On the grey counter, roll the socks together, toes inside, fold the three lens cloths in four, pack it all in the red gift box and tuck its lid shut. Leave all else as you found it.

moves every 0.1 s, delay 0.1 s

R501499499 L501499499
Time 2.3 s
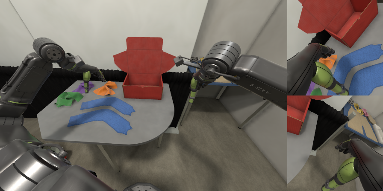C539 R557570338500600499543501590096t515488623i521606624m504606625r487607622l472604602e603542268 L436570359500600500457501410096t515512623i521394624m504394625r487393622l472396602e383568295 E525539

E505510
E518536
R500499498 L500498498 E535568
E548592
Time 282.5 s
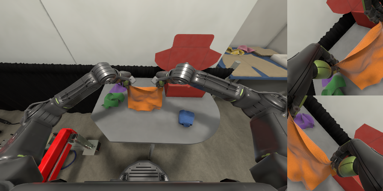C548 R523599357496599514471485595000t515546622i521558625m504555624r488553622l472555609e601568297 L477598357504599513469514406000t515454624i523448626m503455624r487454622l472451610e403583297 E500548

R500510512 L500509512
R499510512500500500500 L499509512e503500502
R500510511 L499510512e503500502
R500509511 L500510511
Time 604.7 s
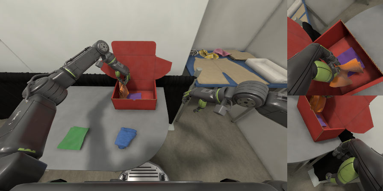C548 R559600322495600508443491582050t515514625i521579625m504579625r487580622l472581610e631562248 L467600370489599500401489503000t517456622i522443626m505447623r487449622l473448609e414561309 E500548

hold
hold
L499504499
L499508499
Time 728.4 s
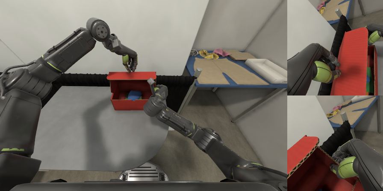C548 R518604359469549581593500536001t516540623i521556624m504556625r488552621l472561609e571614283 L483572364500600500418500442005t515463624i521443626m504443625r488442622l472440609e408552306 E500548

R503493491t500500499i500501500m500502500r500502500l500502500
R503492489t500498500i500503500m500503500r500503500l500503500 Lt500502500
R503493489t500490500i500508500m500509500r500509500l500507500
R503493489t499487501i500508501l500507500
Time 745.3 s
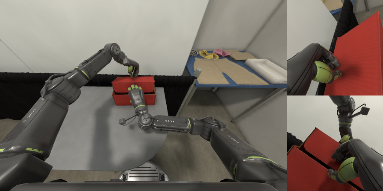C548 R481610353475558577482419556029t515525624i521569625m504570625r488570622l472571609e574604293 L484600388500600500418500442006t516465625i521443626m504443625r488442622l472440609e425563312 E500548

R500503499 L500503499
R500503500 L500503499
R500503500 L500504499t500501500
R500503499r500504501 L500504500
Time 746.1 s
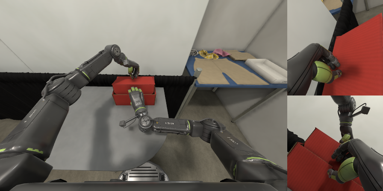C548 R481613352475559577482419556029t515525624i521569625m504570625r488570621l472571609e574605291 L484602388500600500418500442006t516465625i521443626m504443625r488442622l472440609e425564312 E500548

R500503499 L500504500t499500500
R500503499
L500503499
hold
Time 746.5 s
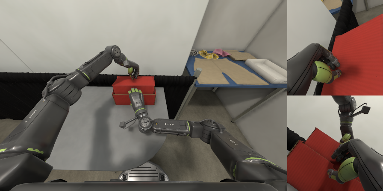C548 R481615351475559577482419556029t515525624i521569625m504570625r488570621l472571609e574606291 L484603388500600500418500442006t515464624i521443626m504443625r488442622l472440609e425565312 E500548

hold
R501498496t500499500i500501500r499504501l500501500
R501497492t500497500i500503500m500502500r499506501l500503500 L500503499
R501496489r499506501 L500504498501500501500
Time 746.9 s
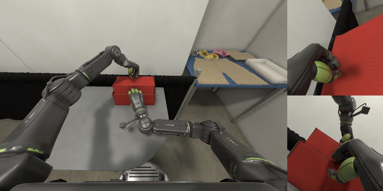C548 R481615350475559577482419556031t515524624i521570625m504570625r487573622l472572609e574606290 L484603388500600500418500442006t515464624i521443626m504443625r488442622l472440609e425565312 E500548

R502495486t500495500i500505500m500505500r500504500l500505500e503500499 L500504496
R504494484r501501499 L500503495500500500500
R507493485t500494500i500505500m500505500r501502499l500505500 L500504493
R509493487 L500504492t501502501
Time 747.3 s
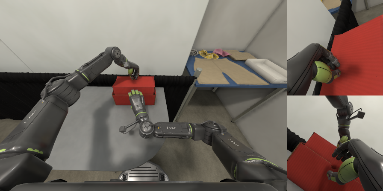C548 R482613344474559577482419556040t515520624i521574625m504574625r487576622l472577609e575607289 L484604387500600500418500442004t514462624i521443626m504443625r488442622l472440609e424565311 E500548

R510491489t500494500i500505500m500505500r500504500l501505500 L500503492
R511491490 L500503491t502504502
R511492491t500495500i500505500m500505500r500505500l500505500 L500503490t503505502
R513491492i500504500m500504500l500504500 L500503490
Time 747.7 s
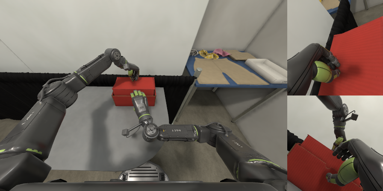C548 R487610340474559577482419556052t515513624i521580625m504580625r488581622l473583609e581606287 L484605383500600500418500442004t513462624i521443626m504443625r488442622l472440609e420567310 E500548

R514491492t500495500i500505500m500505500r500505500l500505500e513494499 L500503490t503504501
R514491493t500496500i500504500m500504500r500504500l501502501 L500504490
R514491494t500495500i500505500m500504500r500504500l500503500 L500503490t503504501
R514492496t501496500i500504500m500504500r500504500l500503500 L500503490
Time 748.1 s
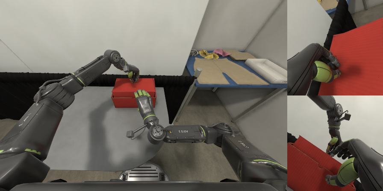C548 R493606337474559577482419556062t514508624i521585625m504585625r488586622l473587609e587604286 L484606380500600500418500442005t515463625i521443626m504443625r488442622l472440609e417568309 E500548

R514493497t501495500i500504500m500505500r500504500l500503499 L500502490
R514493497500499500500t500496500i500504500m500504500r500504500l500504499 L500502490
R515493498500498500500t500495500i500504500m500505500r500505500l500504498 L500503490
R515492498500497500500t500496500i500504500r500504500l500504498e519487497 L500502491t502503500
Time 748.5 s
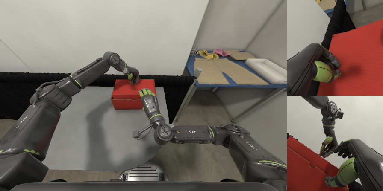C548 R499604336474559576481419556071t515504624i521590625m504590625r488590622l473592608e591602284 L484606377500600500418500442006t515464625i521443626m504443625r488442622l472440609e415569308 E500548

R515493498500497499500t500495500i500504500m500505500r500505500l500504498e520485497 L500503491
R515494498500497499500t500496500i500504500e521485495 L500502490
R516493498501496500500t500495500i500505500m500505500r500505500l499507497 L500502490
R517494499500496500500 L500502491
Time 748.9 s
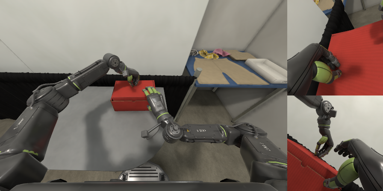C548 R505601335471559575478419555082t515498624i521595625m504595625r487596622l473593608e600597282 L484607373500600500418500442006t516464624i521443626m504443625r488442622l472440609e412570306 E500548

R516494499500496500500t500497500i500504500m500504500r500504500l499506497 L500503491
R512495499500496500500t500498500 L500502492t501502501
R508496499500497500500 L500502494
R504498500 Lt501502501
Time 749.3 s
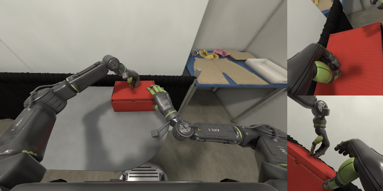C548 R511599335466559573475419553090t515495624i521600625m503599625r487600622l473596607e609591277 L484608370500600500418500442006t516464624i521443626m504443625r488442622l472440609e410571305 E500548

hold
R500499499 Lt501502500
hold
Lt500502500
hold
Lt500501501
hold
L500502499
L500503499
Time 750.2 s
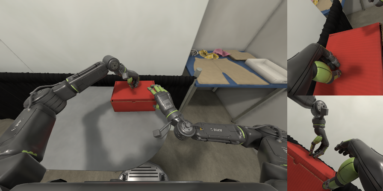C548 R512599335466559573475419553091t515494624i521600625m503599625r487600622l473596607e610589277 L484608370500600500418500442006t515464624i521443626m504443625r488442622l472440609e410571305 E500548

L500504499
L499503499
L499503499
L500502499
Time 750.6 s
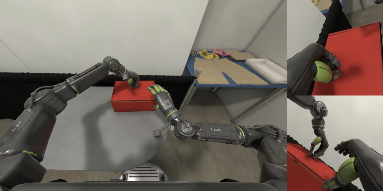C548 R512599335466559573475419553091t515494624i521600625m503599625r487600622l473596607e610589277 L484610370500600500418500442006t515464625i521443626m504443625r488442622l472440609e410572305 E500548

hold
Lt500501500
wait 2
L499501499
L499503499i500499500
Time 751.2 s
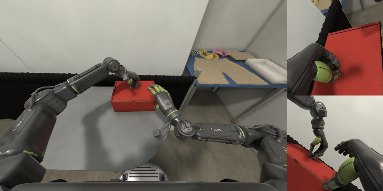C548 R512599335466559573475419553091t515494624i521600625m503599625r487600622l473596607e610589277 L484610370500600500418500442006t515464625i521443626m504443625r488442622l472440609e410572305 E500548

L499504499
L499504499
L499504499
L499504499
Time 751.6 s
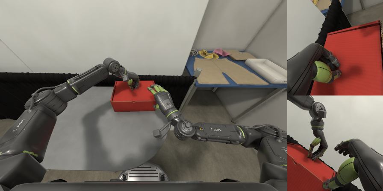C548 R512599335466559573475419553091t515494624i521600625m503599625r487600622l473596607e610589277 L484611370500600500418500442006t515464625i521443625m504443625r488442622l472440609e410572305 E500548

L499505499t500499500
L499506499m500499501
L499507499
hold
Li501498500
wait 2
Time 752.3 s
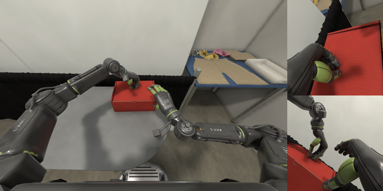C548 R512599336466559573475419553091t515494624i521600625m503599625r487600622l473596607e610589277 L484611371500600500418500442006t515464625i521443625m504443625r488442622l472440609e410573305 E500548

hold
Lm500498501
Lt499499499
Li499500500
Li499500501
Li499498501
L499506499t501493498i500501499m500500501
L498505499t502488496i500504498m500502499
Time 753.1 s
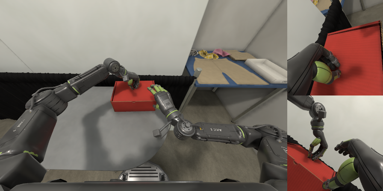C548 R512599336466559573475419553091t515494624i521600625m503599625r487600622l473596607e610589277 L484611371500600501418501442004t515463624i521443625m504444625r488442622l472440609e410573305 E500548

L498504499t502485495i500506498m500503499
L498502498t501487495i499506498
L497500498
L498498498t499510503i500498501m500497501
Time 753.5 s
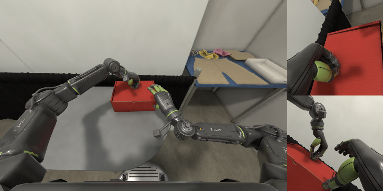C548 R512599335466559573475419553091t515494624i521600625m503599625r487600622l473596607e610589277 L484612370500600500418500442000t515454621i521444624m504446624r488442622l472440609e410573305 E500548

L498496499
L499493499t500509503m500497501
L500491499t500507502i500496501m500496501r500497500l500497500
L500489498
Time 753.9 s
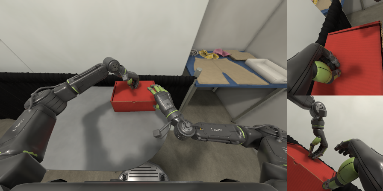C548 R512599335466559573475419553091t515494624i521600625m503599625r487600622l473596607e610589276 L484610370500600500418500442005t515463624i521443625m504443625r488442622l472440609e410572305 E500548

L499487497t500507500i500493500m500493500r500494500l500494500
L497486496i500495500l500495500
L496486495t500508500i500493500m500492500r500493500l500493500
L495485493i500495500l500495500
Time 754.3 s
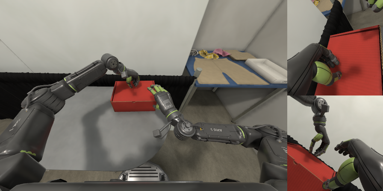C548 R512599335466559573475419553091t515494624i521600625m503599625r487600622l473596607e610589276 L483605369500600500418500442018t515470624i521436625m504436625r488436622l472434609e409570305 E500548

L496486493t500507500i500493500m500493500r500493500l500493500
L497490494
L498494496i500497500m500497500
hold
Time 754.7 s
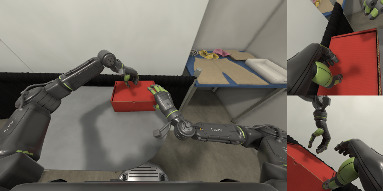C548 R512599335466559573475419553091t515494624i521600625m503599625r487600622l473596607e610589276 L482601367500600500418500442032t514477624i521429625m504429625r488429622l472427609e407568304 E500548

L499498498
hold
L500499499
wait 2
L499500499
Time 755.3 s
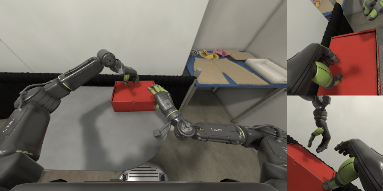C548 R512599335466559573475419553091t515494624i521600625m503599625r487600622l473596607e610589276 L482600366500600500418500442033t514477624i521429625m504429625r488428622l472426609e406568304 E500548

hold
hold
hold
R505497499499499500500t500499500m501501500r500501500l499504498 L494494496501500499500t501504500i500496500m500497500r500497500l500497500
R512494498498499499500t500497500i500502500m501503500r500503500l499506497 L487489493502499498500t501506500i500494500m500494500r500494500l500494500
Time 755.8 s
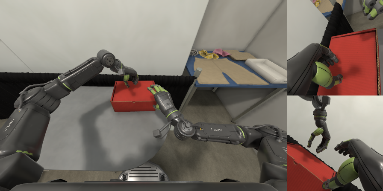C548 R512599335466559573475419553091t515494624i521600625m503599625r487600622l473596607e610589276 L481600366500600500418500442033t514477624i521429625m504429625r488428622l472426609e406568304 E500548

R518491497497498499500 L479484489503498496500t500509500i500491500m500491500r500491500l501493500
R521490496497498498500t500497500i500503500m500503500r500503500l499506497 L474482487503498495500t500505500i500496500m500495500r500495500l500495500
R523489497496498498500 L471482486504498495500t500511500i500490500m500490500r500490500l501493501
R522489498496497498500t500498500i500502500m500502500r500502500e520471483 L471484486504498495500t500505500i500496500m500496500r500496500l500495500
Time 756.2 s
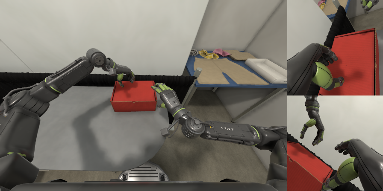C548 R519596334465563570472422556096t515491624i522602625m504602626r487603622l472599605e617582272 L473595363505600504420506441049t515485624i521421625m504421625r488420622l473419609e397568298 E500548

R522491498496497498500e518471482 L470486487504497495500t500512500i500489500m500489500r500489500l500492499
R521492499496497498500m500502500r500502500l500502499 L470488487503497495500t500504500i500496500m500496500r500496500l500496499
R520492500496497497500r500501500 L469490487504497495500t500510500i500490500m500490500r500490500l500492498
R520491500496498497500i500503499l500502499 L469490487504496495500t500505500i500495500m500496500r500496500l500497499e476494470
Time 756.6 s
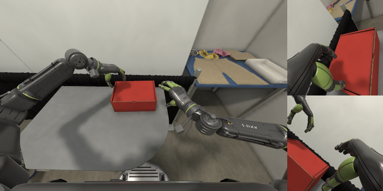C548 R528593334464568564467426559096t515489623i521602625m504604626r487605622l472602604e626571264 L461589358512599510423516438068t515495624i521412626m504412625r488411622l472411609e385567287 E500548

R519492500496498498500t500499500 L469490488504496495500t500509500i500491500m500491500r500491500l500492497
R519492500496497498500m500501500r500501500 L468490488504496496500t500505500i500495500m500495500r500495500
R519492500496497497500 L467492488504495496500t500507500i500493500m500492500r500492500l500492497
R519493500496497497500 L467493488504495495500t500505500m500494500l500495498
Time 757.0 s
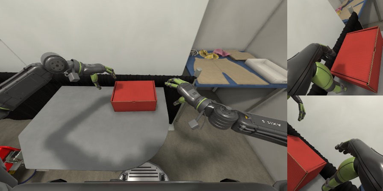C548 R538589334464573558462432563096t515489623i522605625m504605626r487606622l472604603e631560253 L446584353519596519429527435086t515504624i521402626m504403625r488402622l472402606e373564270 E500548

R517494500496497497500l500501500 L467494488504495495500t500506499i500494499m500493500r500493499l500495497
R516494500497498498500 L468495488504495496500t500505499i500496499m500494500r500495499l499495497
R513495500498498498500 L474497490504496497500i500496499r500496500
R509496499498498498500 L482498494503497498500r500498500
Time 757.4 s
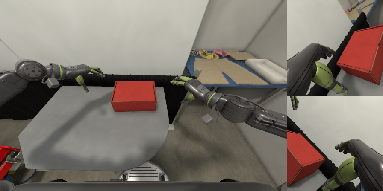C548 R544587334465577553457436564096t515488623i522605625m504606626r487607622l472603603e632556248 L434582349524594525436535432096t515510624i521396625m504396625r488395621l472397603e368561258 E500548

L491499497l500500501
R502499500
L500500500l501500500
hold
